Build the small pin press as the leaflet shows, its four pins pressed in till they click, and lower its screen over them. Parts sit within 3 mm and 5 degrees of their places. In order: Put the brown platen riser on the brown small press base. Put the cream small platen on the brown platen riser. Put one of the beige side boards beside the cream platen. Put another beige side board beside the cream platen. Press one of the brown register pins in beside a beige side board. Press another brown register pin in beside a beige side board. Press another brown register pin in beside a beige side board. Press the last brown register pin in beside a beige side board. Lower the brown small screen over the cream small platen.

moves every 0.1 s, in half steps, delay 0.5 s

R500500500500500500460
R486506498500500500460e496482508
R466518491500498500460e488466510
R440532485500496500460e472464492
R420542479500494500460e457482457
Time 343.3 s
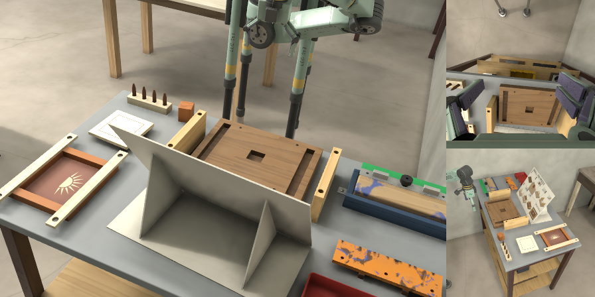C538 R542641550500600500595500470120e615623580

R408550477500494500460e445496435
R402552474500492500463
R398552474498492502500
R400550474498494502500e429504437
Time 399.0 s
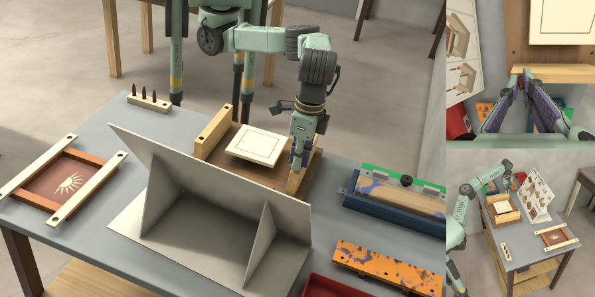C538 R553665455501600499541501591009e563630541

hold
R500496500
R500476500
R498454502
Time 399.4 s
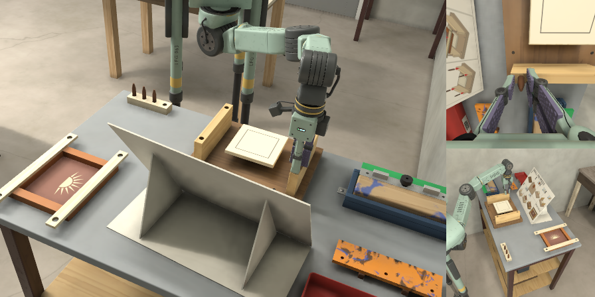C538 R553665455501600500541500591024e562630541

R488440512
R474442526500500500503
R449466547
R431496567
R423514577
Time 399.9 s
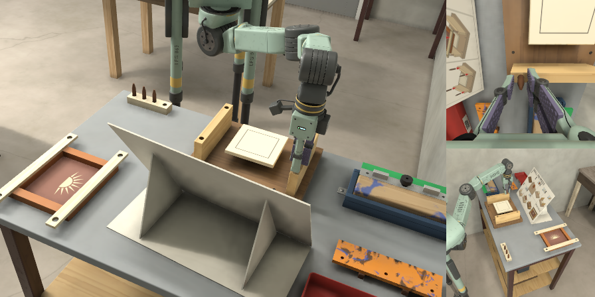C538 R553663455501600500541500591024e562629541

R421518581
R419518581
R419518581
R419516581
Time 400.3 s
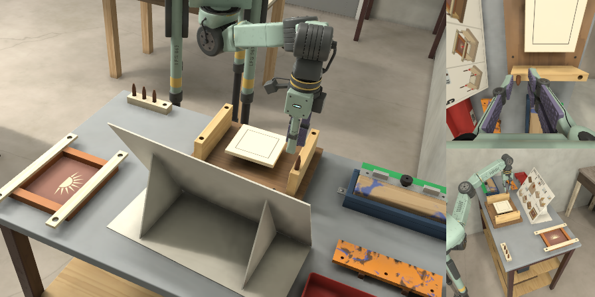C538 R548653460501600499541500591027e562624544

R421516579
R419516579
R419516579
R419516579
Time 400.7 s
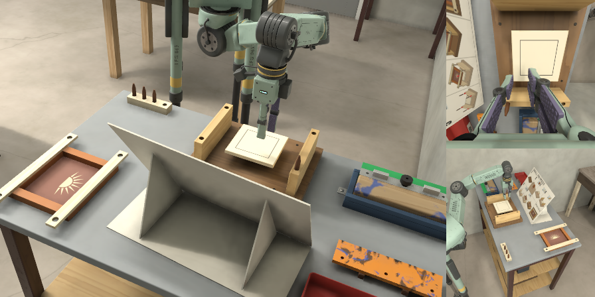C538 R532655476501600499541501591027e570624553

R421516579
R419516579
R419516579
R417516579502500502500
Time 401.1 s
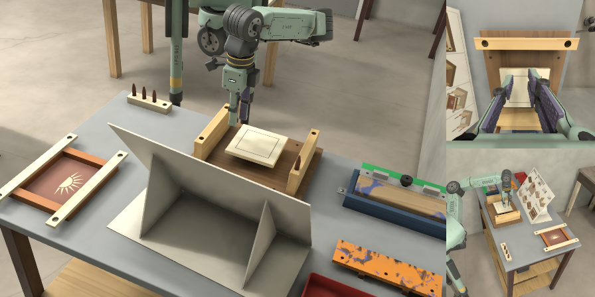C538 R515659492501600499541501591027e573623557

R419516579e477504468
R421516579e471508460
R419516579e461512449
R419516579502500502500e451508447
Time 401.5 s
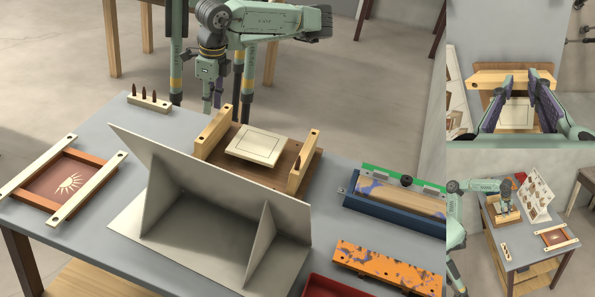C538 R499662508501600499541501591027e572621557

R421516577e445500449
R427514571e439504447
R437510563e441506453
R449510549e451502465
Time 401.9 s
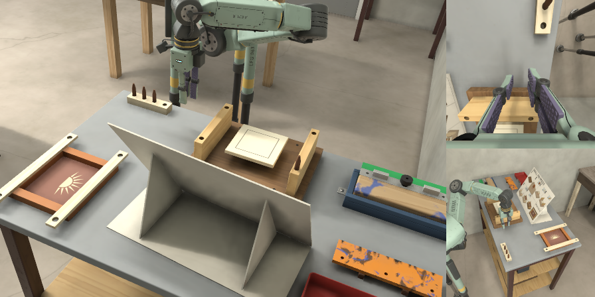C538 R483665524501600499541501591027e567620551

R463508535e460504473
R480504518e478510482
hold
hold
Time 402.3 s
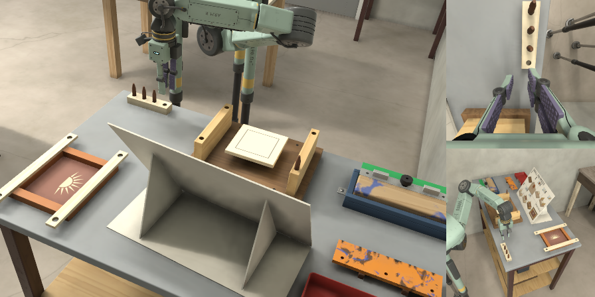C538 R467668540501600499541501591027e556620541

hold
R500514500
R502530500
R502544500
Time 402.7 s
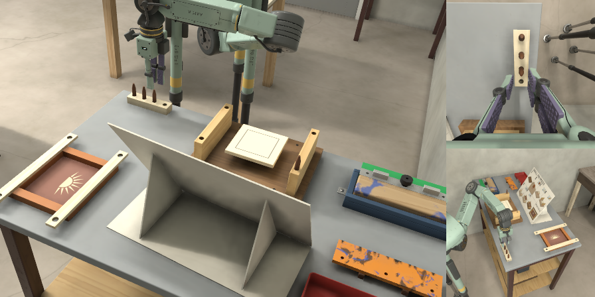C538 R459670548500600499541500591027e547621535

R500548500
R500540500
R500532502
R500516500
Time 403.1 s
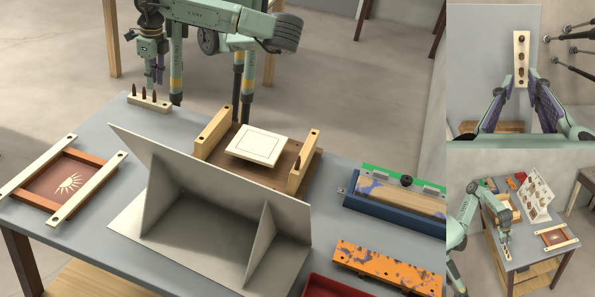C538 R459670548500600500541500591027e547621535

R500506500
hold
R500500500500500500473
hold
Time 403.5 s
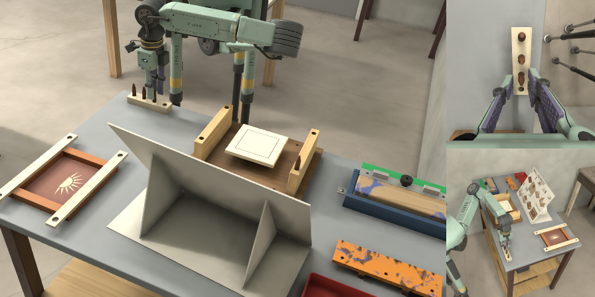C538 R459679548500600500541500591027e548625533

hold
hold
hold
hold
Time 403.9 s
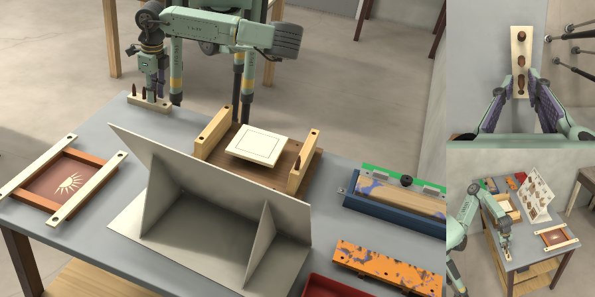C538 R459681548500600500541500591027e548625533

hold
hold
hold
hold
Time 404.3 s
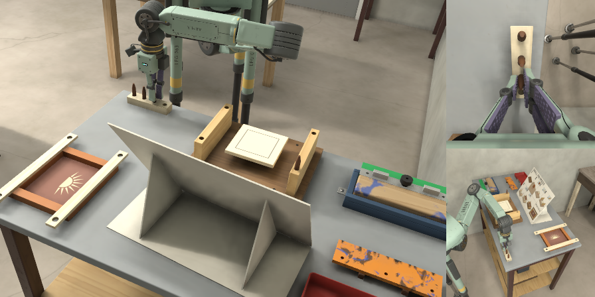C538 R459681548500600500541500591010e548625533

R500476500
R504450498
R522430488
R546428477
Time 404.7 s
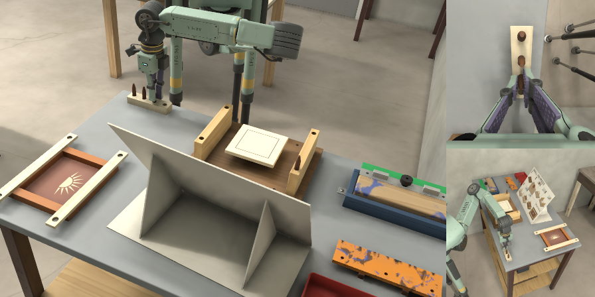C538 R459681548500600500541500591009e548625533

R573442463
R591462453
R599474450e581522557
R603474448e581508571
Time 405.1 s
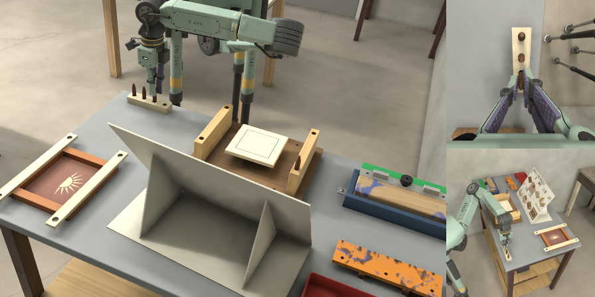C538 R459675547500600500541500591008e548624534

R601474450500500498500e571494579
R601476448e561488581
R603476446e551478587
R603476448e541484577
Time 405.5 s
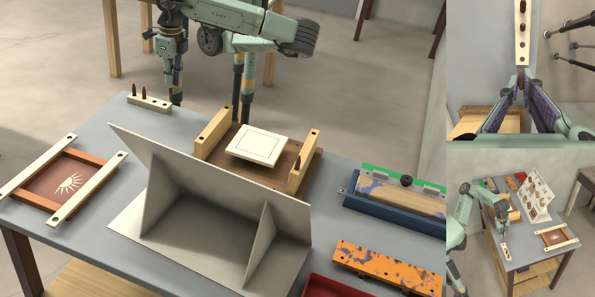C538 R475664540499600500541501591009e560626541

R603482448e533484571
R603490448e527496554
R603494448e521494550
R603498448e515494544
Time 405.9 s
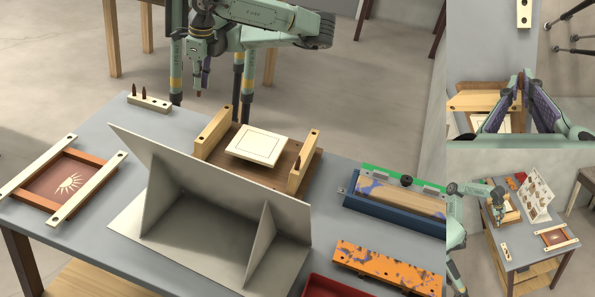C538 R496659529499600500541500591009e575627557

R603498446e511498532
R605500446
R605502446e506502514
R603500446e500486516
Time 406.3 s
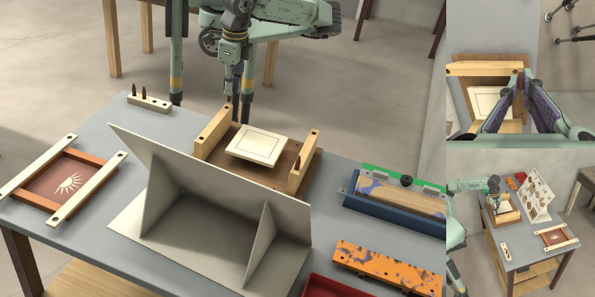C538 R517655519499600500541500591009e582624571

R603498446e498490506
R601498448e498504492
R593502451e498510484
R581502457e496508482
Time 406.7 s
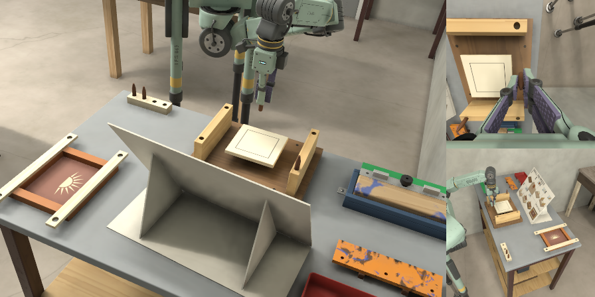C538 R538655508499600501541500591009e585625578

R557510469e498508488
R536520481
R516518490
hold
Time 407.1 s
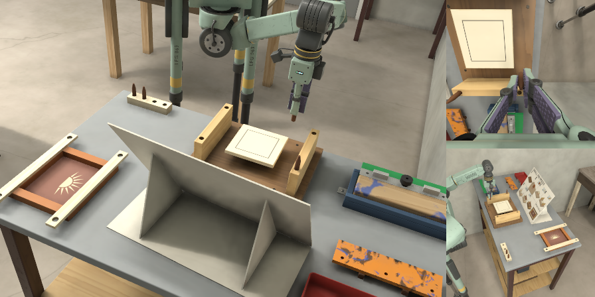C538 R559655497499600501541500591009e585624578

hold
hold
hold
R500502500
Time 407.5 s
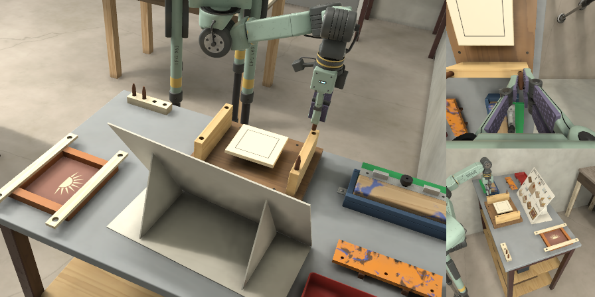C538 R570657492500600500541500591009e585626575

R500504500498500500500
R500508500
R500508500
R500510500
R500512500
R500512500
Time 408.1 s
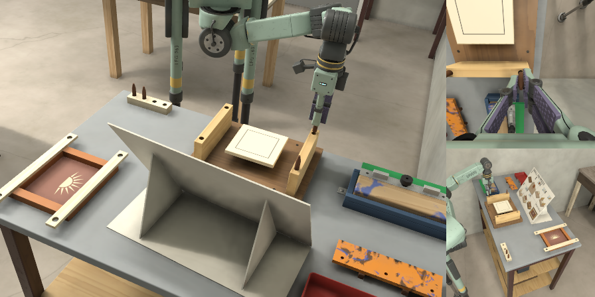C538 R570658492500600500541500591009e585627575

R500512500
R500512500
R500514500
R500516500
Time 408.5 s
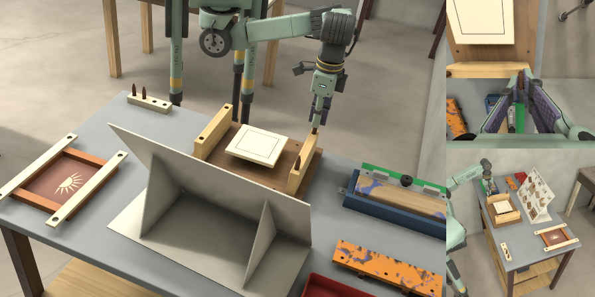C538 R570659492500600499541501591009e586628576

R500516500
R500516500
R500520500
R500522500
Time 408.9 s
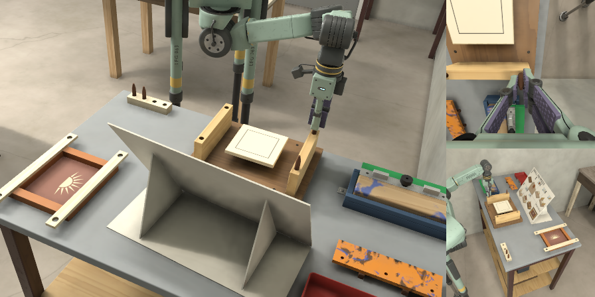C538 R570661492500600499541501591008e586629576

R500524498
hold
hold
R500510500
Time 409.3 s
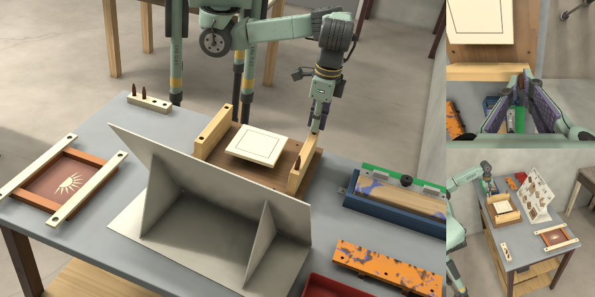C538 R570663492500600499541501591008e587630577

R500504500502500500515
R500502500
hold
hold
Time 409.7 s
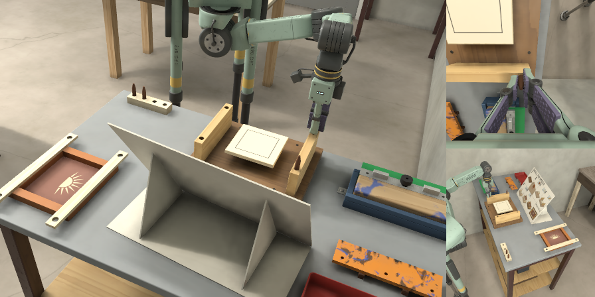C538 R570664492500600499540501591008e587630577

hold
hold
R500496500
R500476500
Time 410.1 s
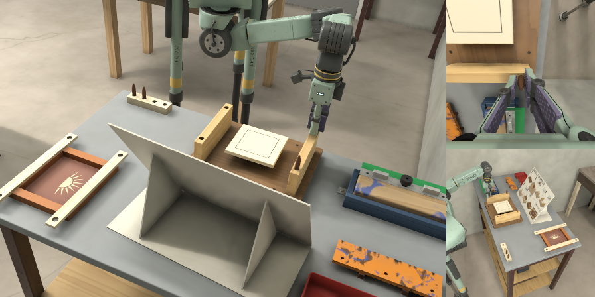C538 R570665492500600499540500591018e587630577

R498454500
R482442508
R464446519500500500503
R435468533
R413494545
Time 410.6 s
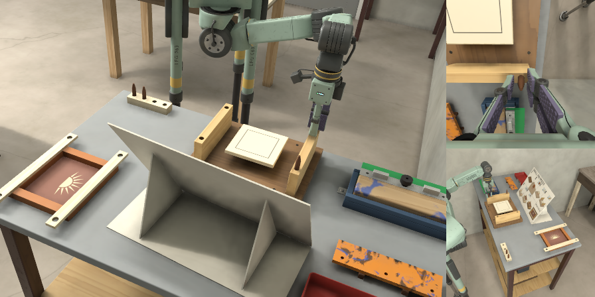C538 R570664492500600499540500591024e587630577

R401512550
R397516552
R399516550
R399516550
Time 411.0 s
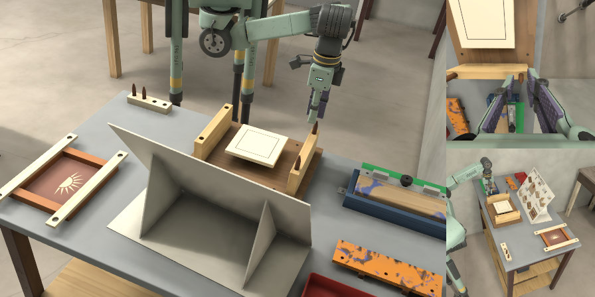C538 R566654493500600499541500591024e585625576

R399516550e492484498
R397518552e490482494
R397516552e486480488
R397516550e482480480
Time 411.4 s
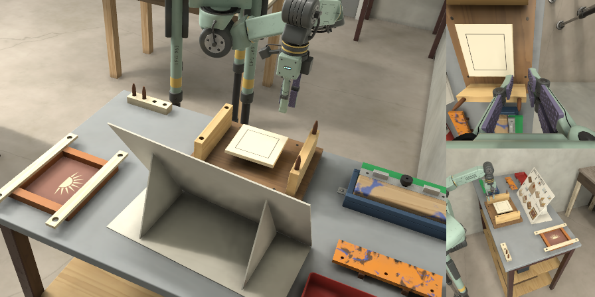C538 R547654503501600499541501591027e585623580

R401516548e483496464
R397516552e481506448
R399516550e477514434
R397516550e467508427
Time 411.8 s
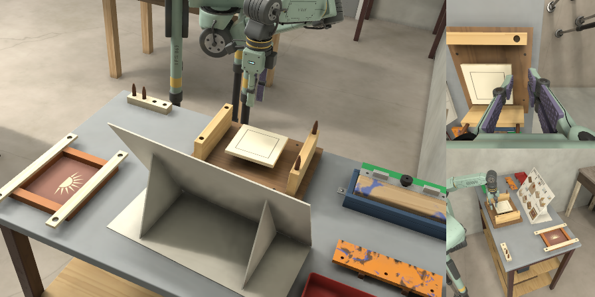C538 R527657513501600499541501591027e583620580

R399516550502500502500e457510421
R399516550e447506421
R399516550e437506417
R399516550e427506415
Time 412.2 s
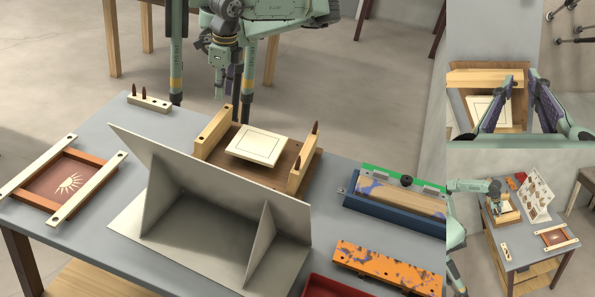C538 R506661524501600499540501591027e580618573

R397516552e415512411
R403516548e407518415
R411514545e407516427
R419512541e413502447
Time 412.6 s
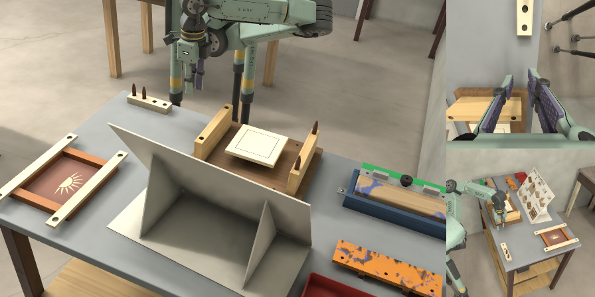C538 R486664534501600499540500591027e571618557

R437510531e429504461
R454506523e445516467
R476504512e468520477
Re490510492
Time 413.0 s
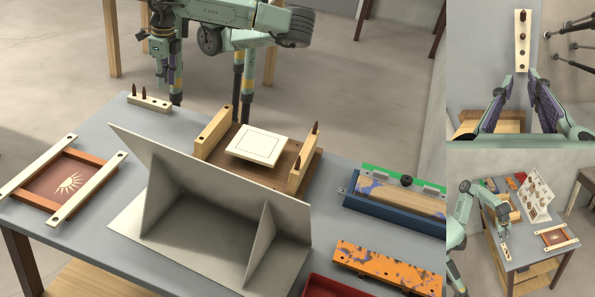C538 R465667544501600499540500591027e554620540

hold
R500500500
R500502500
R500514500
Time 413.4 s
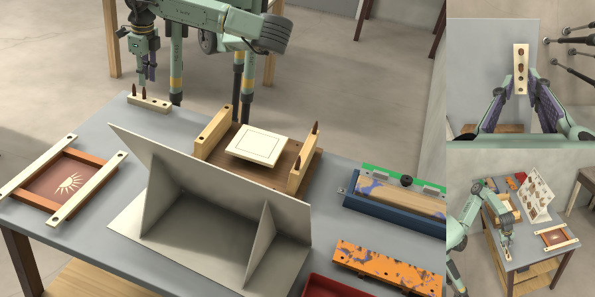C538 R452669551501600500541500591027e538621530

R500530500
R500544500
R500548500
R500542500
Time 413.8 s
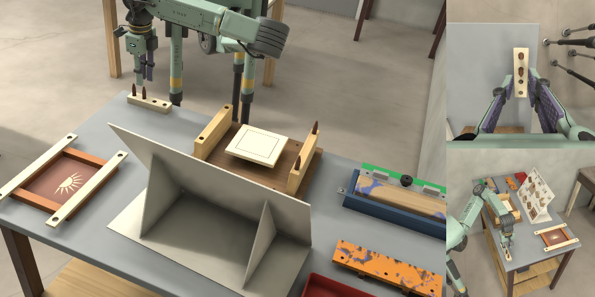C538 R451669551500600500540500591027e537623529

R500532500
R500516500
R500506500
hold
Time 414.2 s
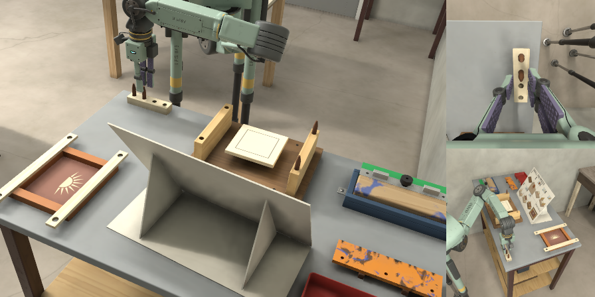C538 R451676551500600500541500591027e537625528

R500500500500500500473
hold
hold
hold
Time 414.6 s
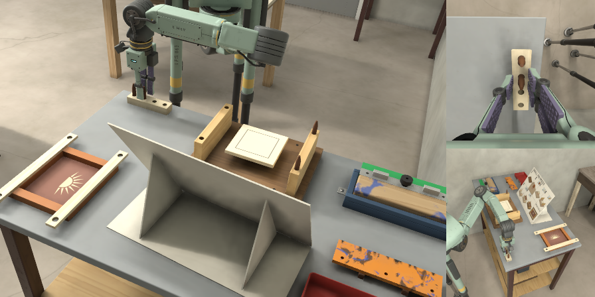C538 R450681551500600500541500591027e537627527

hold
hold
hold
hold
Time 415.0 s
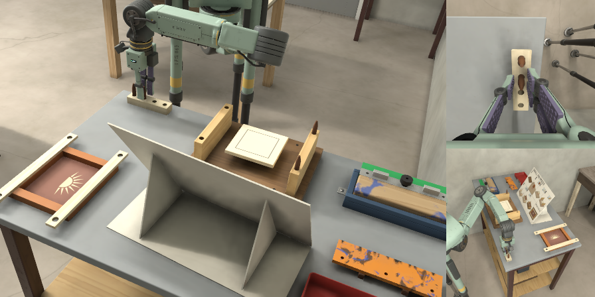C538 R450681551500600500540500591020e537627527

hold
hold
R500478500
R502452496
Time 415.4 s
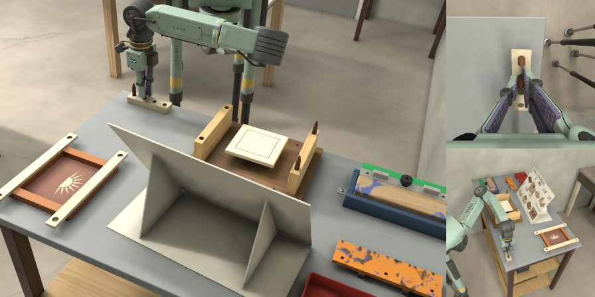C538 R450681551500600500540500591009e537627527

R512432480
R525430460
R541448435
R553468417
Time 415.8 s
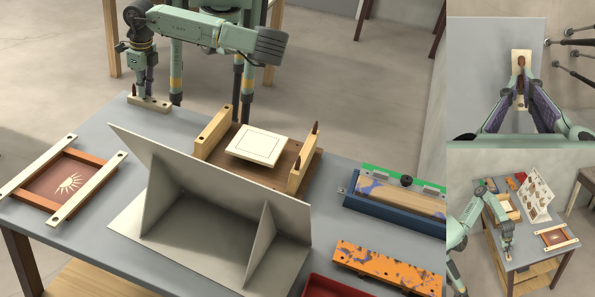C538 R450681552500600500541500591009e537627527

R559482409
R562482405e554510527
R562482405e545492533
R562482405e540494529
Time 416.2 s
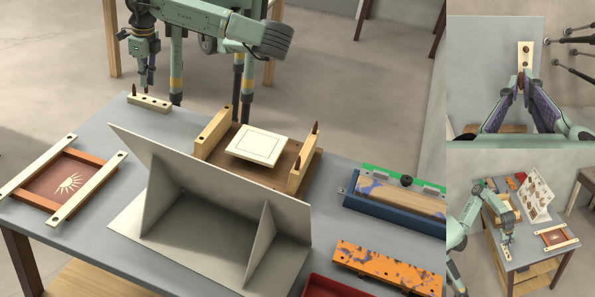C538 R454668546500600500541500591009e540624530

R559482407e530500520
R557482407e524482526
R560482405e518478524
R562482405
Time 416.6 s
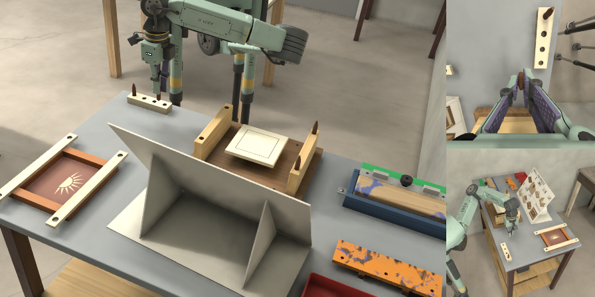C538 R466664528500600501541500591009e551628534

R562482405
R559484407
R553486415
R545492429
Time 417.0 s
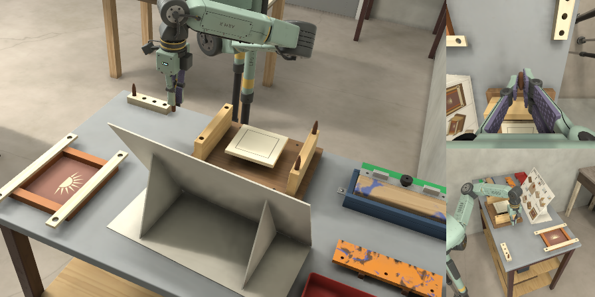C538 R478660509500600501540499591009e558627539

R531504448
R518514470
R506514488
R502506496
